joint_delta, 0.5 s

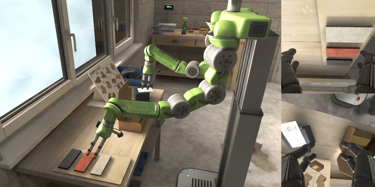R joints 7 -19 82 53 57 -136 -58, 518 -224 179, 14 8 -99, -26 97 4, 69, tips 19 -43 147, 18 42 146, -18 43 147, -18 -43 147. L joints 23 5 50 45 38 -95 -85, 620 379 87, 38 -2 -92, 3 100 -1, 126, tips 18 88 137, 18 -88 138, -18 -88 138, -18 88 138. Torso joints 712. Base. Camera 190 1238 822, 22 -88 -43, -97 -24 0

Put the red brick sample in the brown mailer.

R500499501500500499500501t500500500i500500500m500501500r500500500 L566595402458507632369500t500500501i500500500m500500500r500499500 B500500500
